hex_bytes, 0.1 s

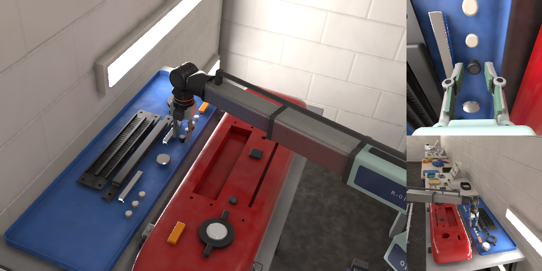R -10 989 1191, 0 100 0, 92 0 -38, 36. Base. Camera 1006, 4 64 77, 100 -6 0

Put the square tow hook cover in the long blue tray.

7E7899733800800800A12800800800
